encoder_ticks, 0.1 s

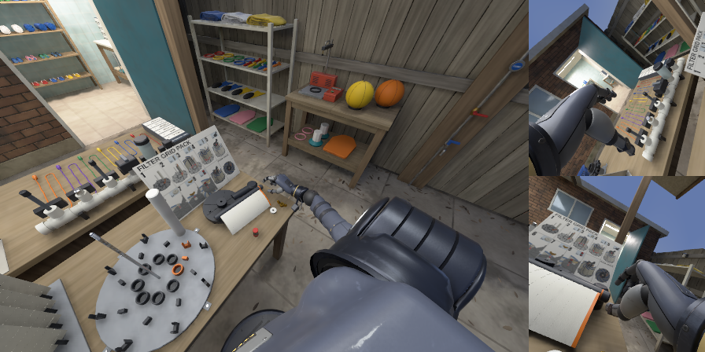R joints -1 28 13 61 139 -45 -106, 541 -430 799, 72 34 -61, 64 2 77, 25, tips 15 19 125, 15 74 125, 6 43 75, -10 40 66, -21 39 60. L joints 62 39 -33 76 61 -53 -18, 750 290 1154, 50 -4 -87, -75 49 -45, 96, tips 15 12 123, 21 -106 124, 4 -106 125, -13 -107 122, -28 -104 102. Torso joints 750. Base. Head -40 46. Camera 112 -51 1462, 53 -45 -72, -64 -77 0
2040,2362,2198,2739,3625,1532,840,25,15,19,125,15,74,125,6,43,75,-10,40,66,-21,39,60,2756,2497,1670,2909,2746,1443,1838,96,15,12,123,21,-106,124,4,-106,125,-13,-107,122,-28,-104,102,750,0,0,2048,1593,2572

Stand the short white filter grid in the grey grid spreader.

2046,2360,2198,2729,3622,1528,836,25,15,20,124,15,75,125,6,43,75,-10,40,67,-21,38,60,2755,2498,1670,2911,2745,1444,1839,96,15,12,123,21,-106,124,4,-106,125,-13,-107,122,-28,-104,102,750,0,0,2048,1593,2572
